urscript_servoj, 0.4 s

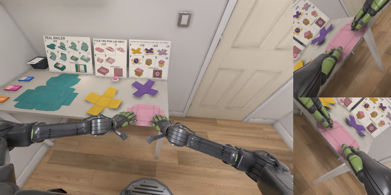R joints 39 32 -73 121 15 -80 60, 390 -38 786, 1 1 -100, 95 32 1, 31, tips 56 104 74, 27 144 97, 5 155 99, -17 145 98, -40 121 88. L joints 53 58 -87 125 24 -56 62, 396 166 787, 1 0 -100, -93 36 -1, 30, tips 56 -104 74, 27 -143 97, 4 -155 100, -17 -145 97, -40 -123 85. Torso joints 402. Base. Head 6 46. Camera 101 9 1372, 69 7 -72, 10 -99 0
servoj([0.6792, 0.5557, -1.2691, 2.1072, 0.2540, -1.3914, 1.0506]) # right
rq_move(174) # right
set_thumb([0.056, 0.104, 0.074]) # right
set_index([0.027, 0.144, 0.097]) # right
set_middle([0.005, 0.155, 0.099]) # right
set_ring([-0.017, 0.145, 0.098]) # right
set_little([-0.040, 0.121, 0.088]) # right
servoj([0.9231, 1.0204, -1.5181, 2.1895, 0.4104, -0.9835, 1.0808]) # left
rq_move(175) # left
set_thumb([0.056, -0.104, 0.074]) # left
set_index([0.027, -0.143, 0.097]) # left
set_middle([0.004, -0.155, 0.100]) # left
set_ring([-0.017, -0.145, 0.097]) # left
set_little([-0.040, -0.123, 0.085]) # left
set_torso([0.402])
set_base([0.000, 0.000, 0.0000])
set_head([0.1030, 0.8027])

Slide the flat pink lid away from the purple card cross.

servoj([0.7390, 0.5462, -1.2180, 2.1820, 0.3570, -1.5100, 1.0360]) # right
rq_move(185) # right
set_index([0.027, 0.143, 0.097]) # right
set_middle([0.005, 0.146, 0.110]) # right
set_ring([-0.018, 0.145, 0.097]) # right
set_little([-0.040, 0.122, 0.086]) # right
servoj([1.0339, 1.0516, -1.5110, 2.2661, 0.5461, -1.0542, 1.0520]) # left
rq_move(183) # left
set_middle([0.005, -0.148, 0.108]) # left
set_base([0.000, 0.000, -0.0004])
